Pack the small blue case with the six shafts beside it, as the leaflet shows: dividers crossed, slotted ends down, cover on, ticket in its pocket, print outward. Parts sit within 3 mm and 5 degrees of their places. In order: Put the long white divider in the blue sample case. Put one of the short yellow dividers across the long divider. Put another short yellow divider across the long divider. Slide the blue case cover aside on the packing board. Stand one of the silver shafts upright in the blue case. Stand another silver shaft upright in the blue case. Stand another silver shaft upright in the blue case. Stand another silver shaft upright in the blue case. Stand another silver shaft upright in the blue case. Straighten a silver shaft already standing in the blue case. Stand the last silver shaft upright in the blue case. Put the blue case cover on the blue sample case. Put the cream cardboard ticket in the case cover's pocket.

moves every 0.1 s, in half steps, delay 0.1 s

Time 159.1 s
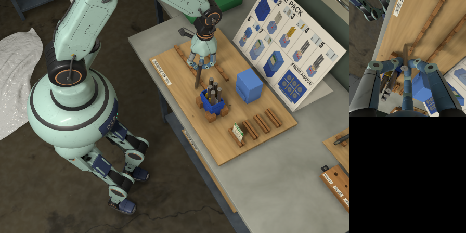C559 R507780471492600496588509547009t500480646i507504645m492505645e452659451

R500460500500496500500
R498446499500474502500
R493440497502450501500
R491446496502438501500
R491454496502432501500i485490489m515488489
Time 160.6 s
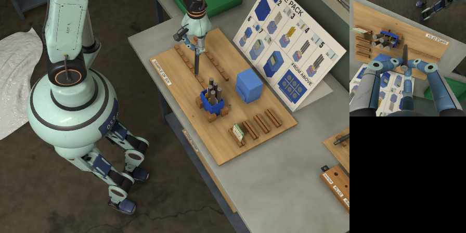C559 R502750465498600496461503592008t500480646i506503645m493504645e431648444

R506502474502438501500
R508502473502438501500
R508504473504442499500
R507504476504446499500
R506502480502458500500
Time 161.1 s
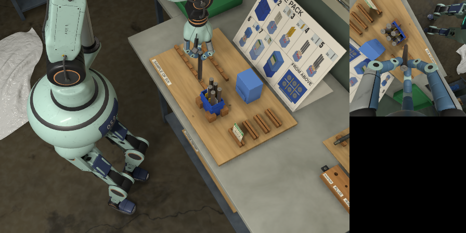C559 R504751458499600498417501556008t500479646i506503645m492504645e430648442

R503500487500472500500
R501500496500486500500i487490490m513486489
hold
R500498500
hold
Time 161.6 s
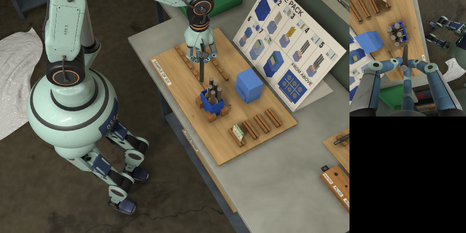C559 R505752455500600499406500535008t500479646i506502645m492503645e431648441

hold
hold
R504498491502490500500
R508496482503480497500i488491491m512486489
R512496473503474497500
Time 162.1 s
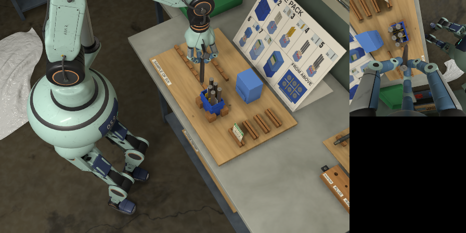C559 R505751454500600500405500530008t500479646i506502645m492503645e431648441

R512496471503470497500
R511502477504476499500
R507508486502484500500
R503508493
R500502498500498498500
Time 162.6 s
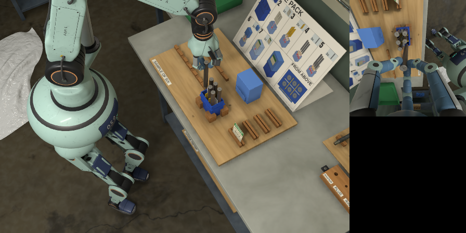C559 R508752448501600503400500510008t500479646i506502644m492503645e432648440

R500500500t500516492i489491492m512486490
hold
hold
hold
R498506500
